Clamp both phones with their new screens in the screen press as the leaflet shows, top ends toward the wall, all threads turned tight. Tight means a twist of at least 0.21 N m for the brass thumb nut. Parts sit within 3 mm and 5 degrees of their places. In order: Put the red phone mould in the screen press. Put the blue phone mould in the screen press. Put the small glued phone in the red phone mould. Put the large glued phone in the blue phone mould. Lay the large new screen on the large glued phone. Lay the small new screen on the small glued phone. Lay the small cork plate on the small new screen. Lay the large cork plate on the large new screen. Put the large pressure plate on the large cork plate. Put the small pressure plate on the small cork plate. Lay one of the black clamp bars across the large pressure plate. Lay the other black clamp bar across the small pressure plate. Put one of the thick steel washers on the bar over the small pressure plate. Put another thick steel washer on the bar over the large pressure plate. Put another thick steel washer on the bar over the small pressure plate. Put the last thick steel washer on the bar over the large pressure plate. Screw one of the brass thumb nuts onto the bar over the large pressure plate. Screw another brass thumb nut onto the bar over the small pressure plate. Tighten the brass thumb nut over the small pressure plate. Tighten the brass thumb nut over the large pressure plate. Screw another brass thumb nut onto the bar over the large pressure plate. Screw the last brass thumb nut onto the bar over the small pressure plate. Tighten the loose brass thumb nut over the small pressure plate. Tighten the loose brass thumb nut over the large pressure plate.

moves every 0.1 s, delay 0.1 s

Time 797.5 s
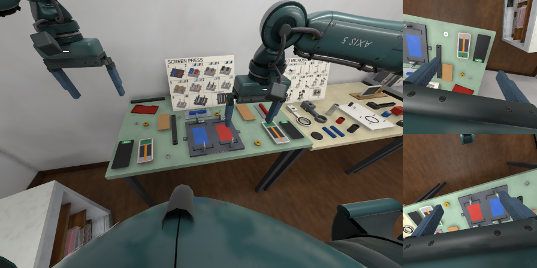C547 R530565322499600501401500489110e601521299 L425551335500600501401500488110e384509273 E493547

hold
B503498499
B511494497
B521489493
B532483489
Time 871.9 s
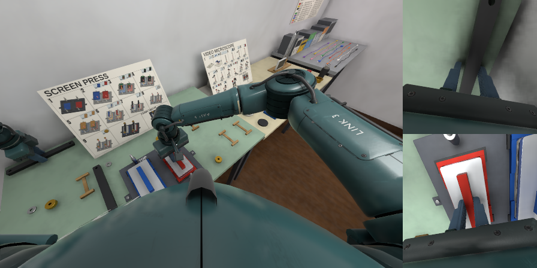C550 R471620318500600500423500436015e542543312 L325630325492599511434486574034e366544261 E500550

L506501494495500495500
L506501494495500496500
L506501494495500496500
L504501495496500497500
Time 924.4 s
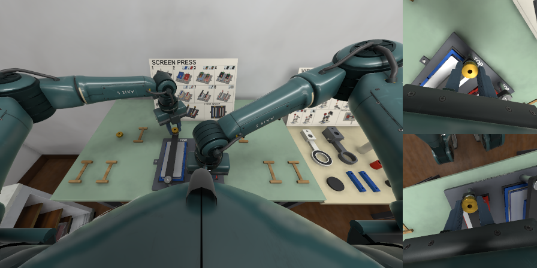C550 R501611294500600501401500514027e569531311 L469610345500600501591499542029e406541305 E500550

R500500499500556501500 L500500500500556500500
R500500499500555500500 L500500500500555501500
R500500499500556501500 L501500500500556501500
R500500499500555501500 L501500500500556500500
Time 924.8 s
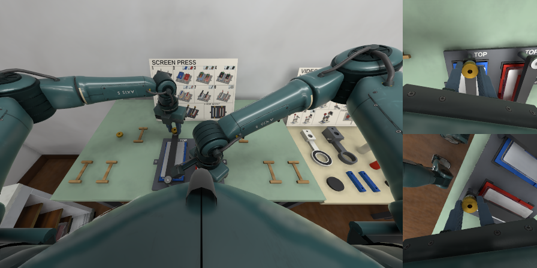C550 R501611294500600501444499583027e570533311 L468610345500600501593500463029e406541305 E500550

R500500499500555500500e501505500 L501500500500555500500
R500500499500555500500 L501500500500555500500e500497500
R500500499500555501500 L501500500500555500500
R500500499500555500500 L501500500500555500500
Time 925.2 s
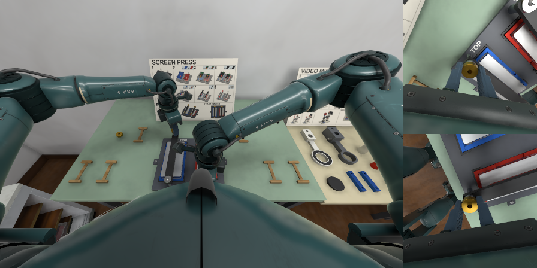C550 R501611294500600501522499597027e571535311 L468610345500600501535501406029e406541306 E500550

R500500499500556500500 L501500499500556500500
R500500499500556501500e502506500 L501500499500556500500
R500500499500555500500 L501500499500555500500
R500500499500555500500 L501500499500555500500
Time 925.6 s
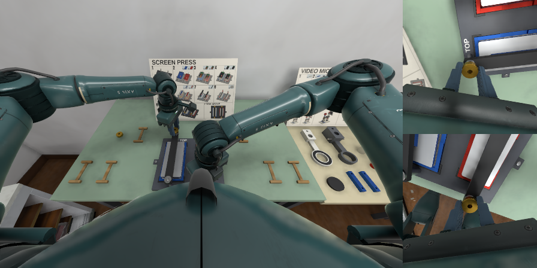C550 R501611294500600501587500549027e572538311 L468610345500600501455501411029e406541305 E500550

R500500499500555501500e502507499 L501500499500555500500
R500500499500555501500 L501500499500555500500
R500500499500555501500 L501500499500556500500
R500500499500555501500e503507499 L501500499500555500500
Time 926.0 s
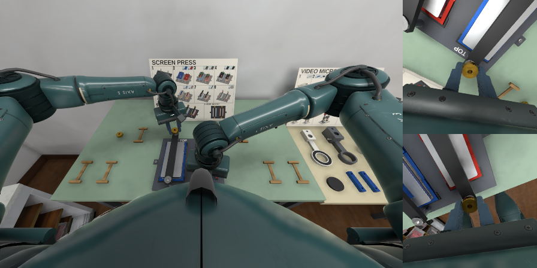C550 R501611294500600501595500470027e572541310 L469611345500600501404500472029e406541305 E500550

R500500499500551501510 L500500499500555500500e500497500
R500500499500531501509 L500500499500556500500
R500500499500506501500 L500500499500552501510
R500500499500477500500 L500500499500531501507
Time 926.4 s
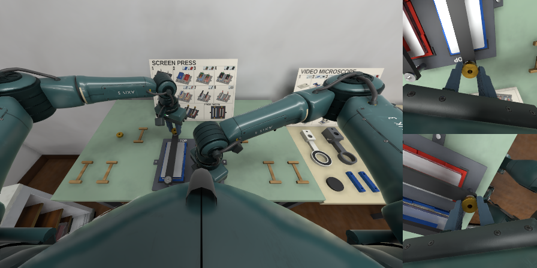C550 R501612294500600501556501417027e573544310 L469611345500600501420500560029e406541306 E500550

R500500499500456500500 L500500499500506500500
R500500499500446500500 L500500500500477500500
R500500500500444500500 L500500500500455500500
R500500501500444500500 L500500500500446500500
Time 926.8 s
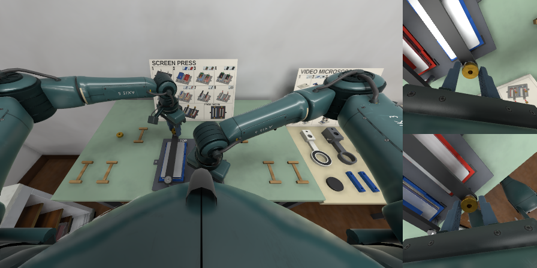C550 R501612294500600501590500456036e573542311 L469611345500600501422499562036e406541306 E500550

R500500501500445500500e498489502 L500500500500445500500e500499500
R500500500500445500500 L500500500500445500500
R500499500500445500500 L500499500500444500500
R500500500500445501500 L500500500501445500500
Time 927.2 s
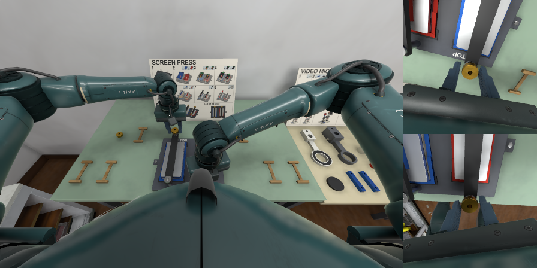C550 R501611294500600501593500537036e571538311 L469611345500600501401500486036e406540306 E500550

R500500500500445500500 L500500500501445500500
R500500500500445500500 L500500500500445499500e501498501
R500500500500449500500e497493500 L500500500500449499500
R500500500500468500500 L500500500500468500500
